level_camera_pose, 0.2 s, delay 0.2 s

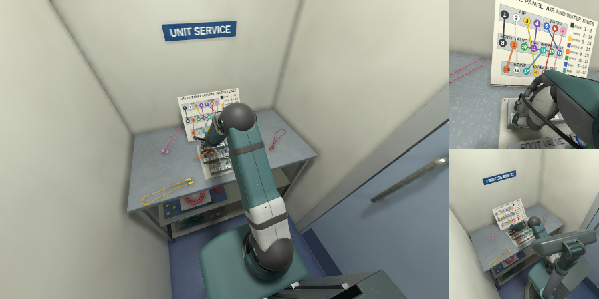R -140 680 680, -46 88 11, 17 -3 99, 12, tips 17 28 107, 17 66 108, 6 44 74. Base. Head -19 47. Camera 740, 0 73 68, 100 0 0
R465670420454588511517497599012t500500500i500500500m500500500 B500500500 E500500

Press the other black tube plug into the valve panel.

R468644419455588512518497598012
